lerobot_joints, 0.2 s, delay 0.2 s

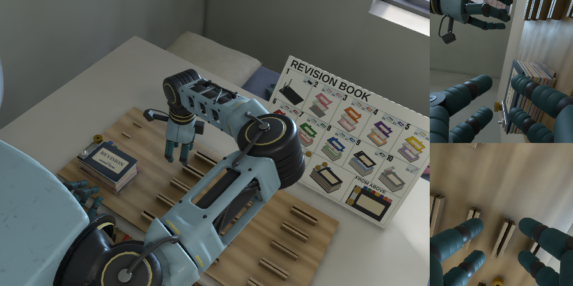R joints 103 21 -117 90 103 -68 47, 483 -65 98, 0 0 -100, 96 29 0, 33, tips 19 -25 131, 19 24 131, -19 25 131, -19 -25 131. L joints 10 32 -104 127 -82 -98 97, 266 45 105, 99 -7 -10, -11 -17 -98, 17, tips 19 17 131, 19 -16 131, -19 -16 131, -19 16 131. Torso joints 672. Base. Camera -67 -373 897, 60 24 -77, 47 -88 9
{"right_j1.pos": 102.7, "right_j2.pos": 20.8, "right_j3.pos": -116.7, "right_j4.pos": 90.2, "right_j5.pos": 102.5, "right_j6.pos": -68.0, "right_j7.pos": 47.4, "right_grip.pos": 29, "right_thumb_x.pos": 18.6, "right_thumb_y.pos": -24.6, "right_thumb_z.pos": 131.3, "right_index_x.pos": 18.6, "right_index_y.pos": 24.3, "right_index_z.pos": 131.0, "right_middle_x.pos": -18.6, "right_middle_y.pos": 24.9, "right_middle_z.pos": 130.8, "right_ring_x.pos": -18.6, "right_ring_y.pos": -24.8, "right_ring_z.pos": 131.3, "left_j1.pos": 10.2, "left_j2.pos": 32.0, "left_j3.pos": -103.8, "left_j4.pos": 126.9, "left_j5.pos": -82.3, "left_j6.pos": -98.3, "left_j7.pos": 97.5, "left_grip.pos": 15, "left_thumb_x.pos": 18.7, "left_thumb_y.pos": 16.5, "left_thumb_z.pos": 131.1, "left_index_x.pos": 18.6, "left_index_y.pos": -16.4, "left_index_z.pos": 130.8, "left_middle_x.pos": -18.6, "left_middle_y.pos": -16.4, "left_middle_z.pos": 130.8, "left_ring_x.pos": -18.6, "left_ring_y.pos": 16.0, "left_ring_z.pos": 130.9, "t1.pos": 671.7, "forward.pos": 0.0, "left.pos": 0.0, "turn_left.pos": 0.0}

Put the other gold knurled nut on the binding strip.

{"right_j1.pos": 102.2, "right_j2.pos": 33.9, "right_j3.pos": -120.8, "right_j4.pos": 89.1, "right_j5.pos": 101.4, "right_j6.pos": -66.7, "right_j7.pos": 46.3, "right_grip.pos": 29, "right_thumb_x.pos": 18.6, "right_thumb_y.pos": -24.6, "right_thumb_z.pos": 131.3, "right_index_x.pos": 18.6, "right_index_y.pos": 24.2, "right_index_z.pos": 131.0, "right_middle_x.pos": -18.6, "right_middle_y.pos": 25.0, "right_middle_z.pos": 130.8, "right_ring_x.pos": -18.6, "right_ring_y.pos": -25.2, "right_ring_z.pos": 131.2, "left_j1.pos": 10.1, "left_j2.pos": 32.0, "left_j3.pos": -103.8, "left_j4.pos": 126.8, "left_j5.pos": -82.3, "left_j6.pos": -98.4, "left_j7.pos": 97.6, "left_grip.pos": 15, "left_thumb_x.pos": 18.7, "left_thumb_y.pos": 16.9, "left_thumb_z.pos": 131.1, "left_index_x.pos": 18.6, "left_index_y.pos": -16.4, "left_index_z.pos": 130.7, "left_middle_x.pos": -18.6, "left_middle_y.pos": -16.4, "left_middle_z.pos": 130.8, "left_ring_x.pos": -18.6, "left_ring_y.pos": 16.1, "left_ring_z.pos": 131.0, "t1.pos": 672.3, "forward.pos": -0.1, "left.pos": 0.0, "turn_left.pos": 0.0}
